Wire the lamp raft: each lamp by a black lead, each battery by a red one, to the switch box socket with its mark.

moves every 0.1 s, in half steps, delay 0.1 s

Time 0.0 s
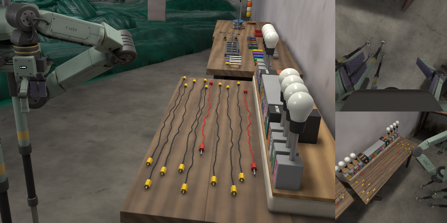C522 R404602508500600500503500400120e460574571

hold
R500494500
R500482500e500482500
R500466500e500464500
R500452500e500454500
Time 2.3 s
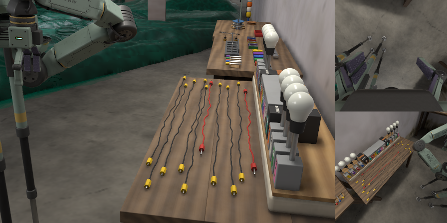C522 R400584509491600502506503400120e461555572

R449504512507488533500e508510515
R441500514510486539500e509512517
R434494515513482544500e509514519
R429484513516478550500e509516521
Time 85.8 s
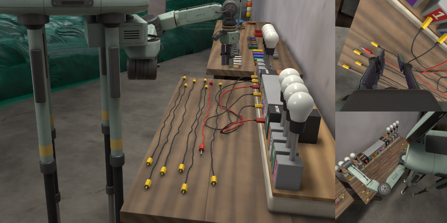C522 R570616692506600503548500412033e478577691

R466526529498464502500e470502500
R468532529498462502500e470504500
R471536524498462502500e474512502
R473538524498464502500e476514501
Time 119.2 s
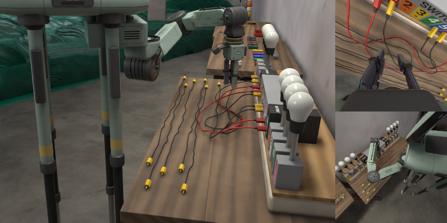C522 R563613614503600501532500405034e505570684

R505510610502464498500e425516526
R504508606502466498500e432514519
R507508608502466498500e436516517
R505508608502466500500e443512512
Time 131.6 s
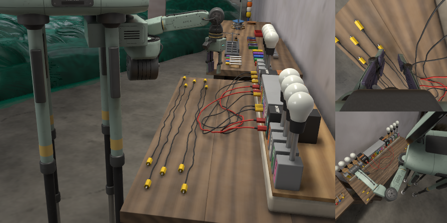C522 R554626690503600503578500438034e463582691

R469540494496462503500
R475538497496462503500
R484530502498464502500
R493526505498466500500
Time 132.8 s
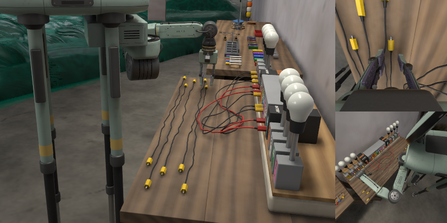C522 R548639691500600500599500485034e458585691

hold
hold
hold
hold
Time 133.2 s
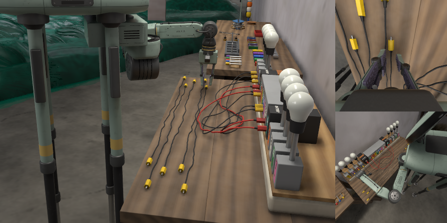C522 R548639691500600500599500485022e458585691

R501506504
R501514508
R501522510
R501526510
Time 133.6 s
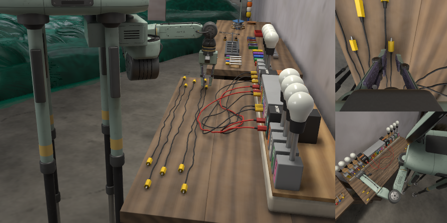C522 R548640692500600500599500485022e458587691

R501524506
R501514504
R500506500
R500502500
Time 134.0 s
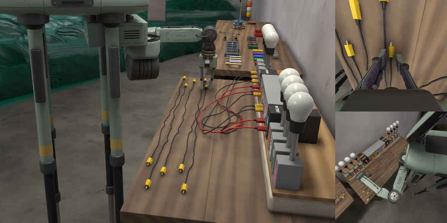C522 R548644693500600500599500485022e458589691

R500502500500500500478
hold
hold
hold
hold
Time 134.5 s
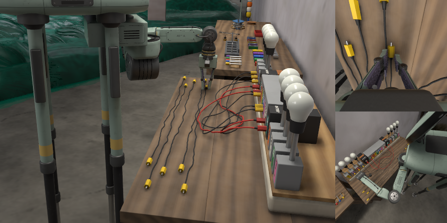C522 R548645693500600500599500485015e458589691

hold
hold
hold
hold
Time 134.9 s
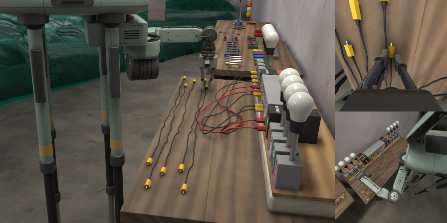C522 R548645693500600500599500485014e458589691

hold
R500490498
R501478494
R502460484500508500500
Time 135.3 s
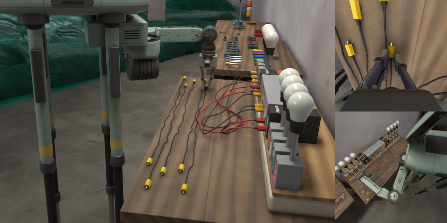C522 R548642693500600500599500485014e458588691

R504446471500516500500e506470497
R507440459500526500500e510466497
R509436448500534500500e516468498
R511438444498538500500e522474499
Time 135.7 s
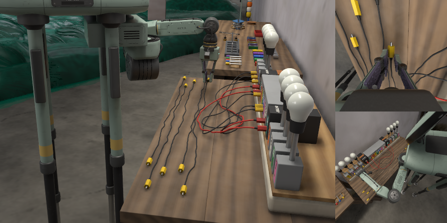C522 R549630684500600501595500467014e460581691

R511442444498538500500e524476499
R514450440498538500500e530480500
R515462435500538500500e534480499
R521476429500540500500
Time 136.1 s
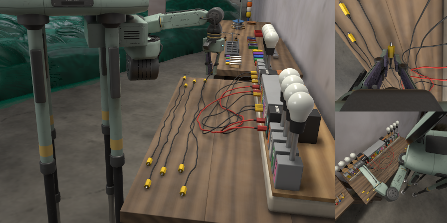C522 R552619671500600500582500442014e466577690

R522488424500540500500
R523494420498538500500
R523498420498538500500e555496501
R525496418498540500500e560492498
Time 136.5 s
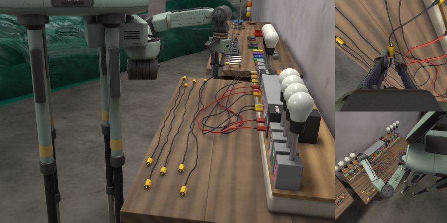C522 R557617654500600500561500421014e477576691

R525496420500538500500e564492495
R526496422500538500500e568496493
R526496422500538500500e569498491
R523496420498538500500e569494487
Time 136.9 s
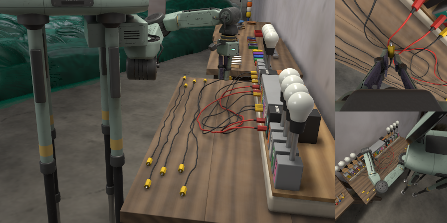C522 R563616637500600501536501407014e491574689

R523498420498538500500e570494482
R528502422500538500500e574498480
R530506427500538500500e573500476
R535518431498538500500e573506474
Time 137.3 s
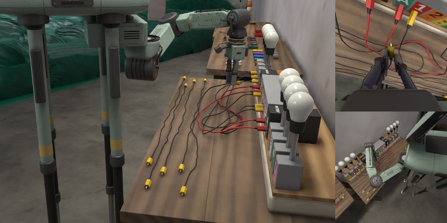C522 R568617621499600501508501400014e508573684

R538528440498536498500
R536532453498530498500
R532530467500522498500
R522520483500512498500
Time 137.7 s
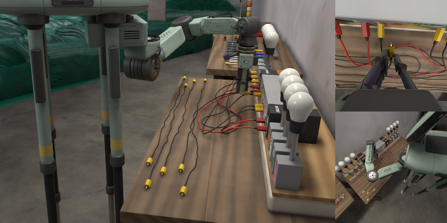C522 R576623610499600500486500401014e520577680

R513512492
R506504499500500500500
R502502500
hold
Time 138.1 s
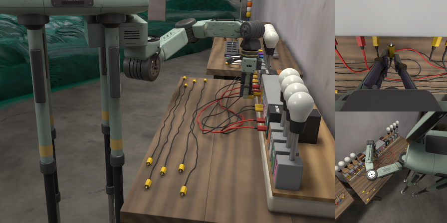C522 R578625609500600500484500401014e522577679

hold
hold
R508500499
R516500498
R520500497
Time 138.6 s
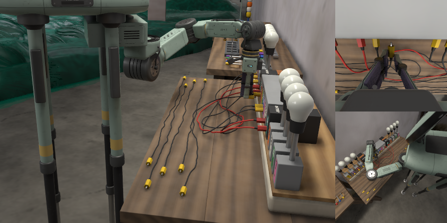C522 R579625609500600500484500401014e523578678

R518500498
R518500498
R518500498
R518500496
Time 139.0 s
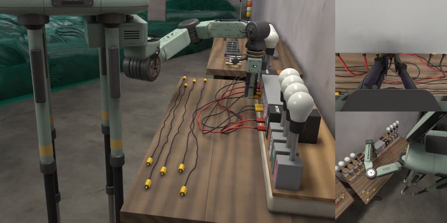C522 R583625608499600500484500401014e526578676

R518500498500500498500
R524500495
R524502495e507492493
R518502496e507494493
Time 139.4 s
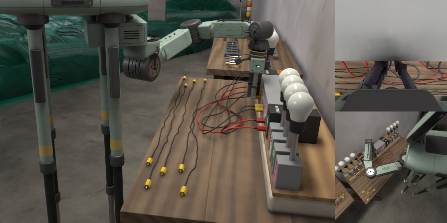C522 R585625608498600500484500401014e528577675

hold
hold
R506500499
R498500500
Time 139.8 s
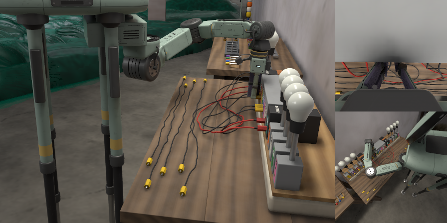C522 R585625608498600500484500401014e528577675

R496500501
hold
hold
R498500500500500500510
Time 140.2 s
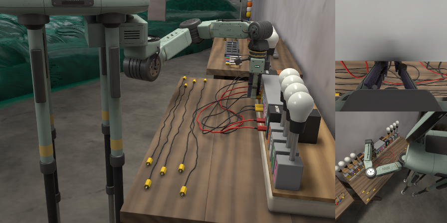C522 R585625608500600500484500401014e527577676

R498500500500500500506
hold
hold
hold
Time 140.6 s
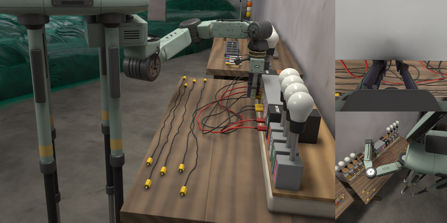C522 R585625608500600500484500401020e526577676

hold
R500488500
R498472500500502500500
R487454496500504500500
R472446490500506500500e490470497
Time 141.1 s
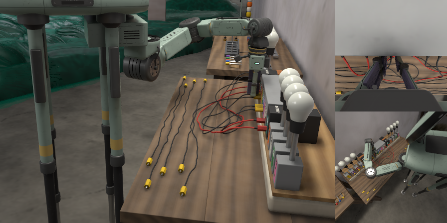C522 R584619608500600500483500401020e526575675

R449456479500510500500e482472502
R427470468500518500513e482482504
R417482453500524500500e490490503
R417492441500526500500e503492495
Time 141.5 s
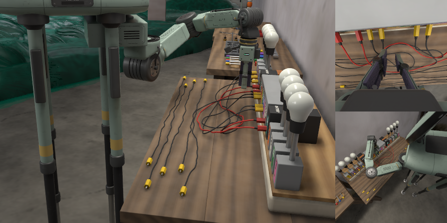C522 R570612601501600500471500404026e523570676

R429500423500528500500e527490478
R441504407498530500500e547488461
R452506400498532500500e559484448
R458508397498532500500
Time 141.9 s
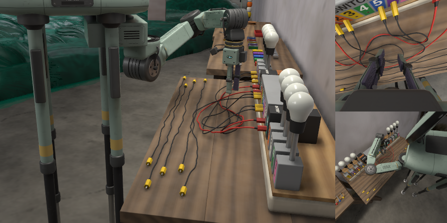C522 R557612583502600500451501413033e531567669

R457508393498532498500
R457508395498532498500
R455508395498532498500e561482413
R458508397498532500500e566502404
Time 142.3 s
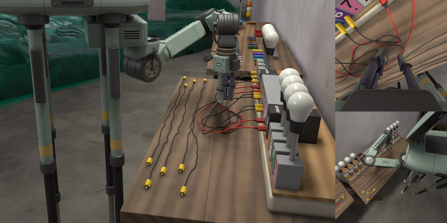C522 R548614561503600499432501427033e545563651

R457506393496532501500e570520394
R460508396496530501500
R457508395496532499500
R455508393498532498500
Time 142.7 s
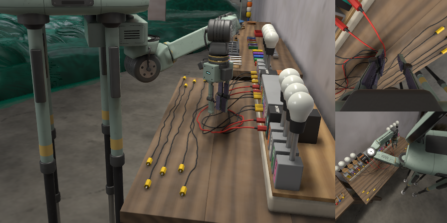C522 R538615538503600496417500445033e557565627

R458508397498532498500
R457506395496532501500e513498389
R457506395496532501500e505498390
R458508397496530499500e499504391
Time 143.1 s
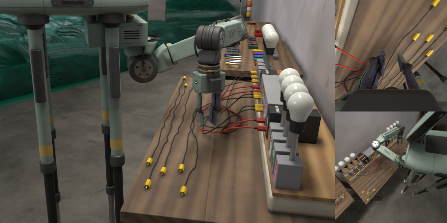C522 R529617515502600495406500466033e561564602

R458510397496532499500e493508392
R460512398496532501500e488512397
R462526402496532501500e485518403
R466544412496532501500
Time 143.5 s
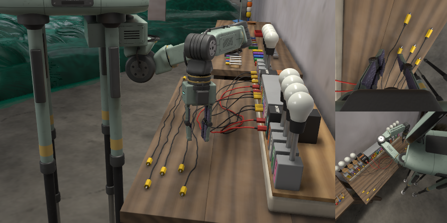C522 R520620494500600493401500489033e558567579

R472560427496530499500
R478568438496530499500
R486562454496528501500
R492548469496524501500
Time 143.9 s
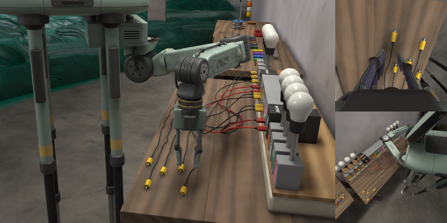C522 R514633480499600492401500511033e556576566

R498532482498518500500
R499518492498512500500e499506496
R502510498
hold
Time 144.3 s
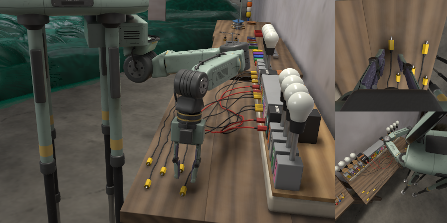C522 R514638478498600491402500520033e556578564

hold
hold
R497506496500500500488
R497516492
R496526488500502500500
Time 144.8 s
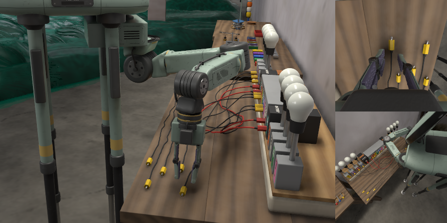C522 R514639477498600490402500520030e556579564

R498530488
R499524492
R499516496
R498508498
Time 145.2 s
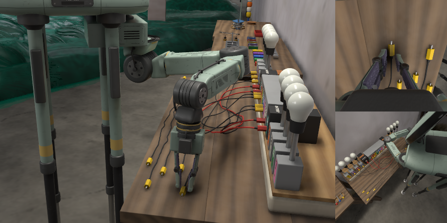C522 R513644475498600491402500521021e555582562

hold
hold
R500502500500500500478
hold
hold
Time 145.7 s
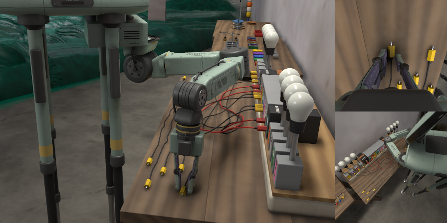C522 R513645475498600491402500521020e555582562

hold
hold
hold
hold
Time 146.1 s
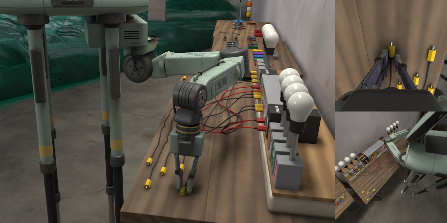C522 R513645475498600491402500521015e555582562

hold
hold
hold
R500490502
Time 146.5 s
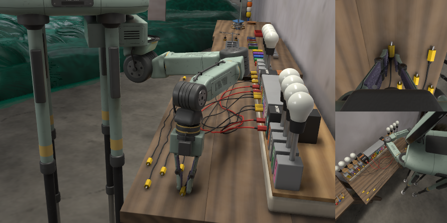C522 R513645475498600491402500521014e555582562

R501480506
R506464513500494500500
R511456519500486500500e503468520
R518452526500476500500
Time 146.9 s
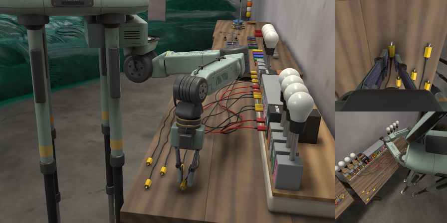C522 R514638478498600490401500517014e556579565

R522456527500468500500
R526460529502464500500
R524460529502462500500
R524460529500462500500e503466534
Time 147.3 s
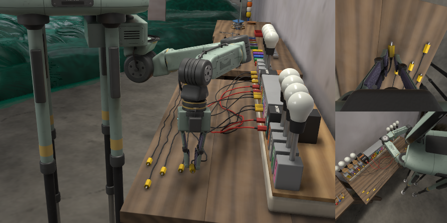C522 R519629484501600490400500491014e557572571

R524460529500464500500
R524460529500464500500
R526464529500464500500e506492529
R532474530500462500500e512510531
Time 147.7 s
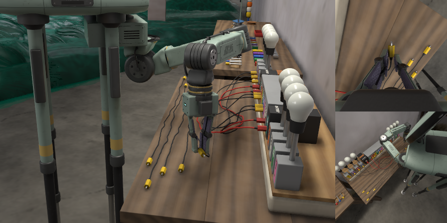C522 R525621490504599490406500465014e558567579

R539484531500462500500
R541490533500462500500
R541492535502464500500
R543494535502464500500
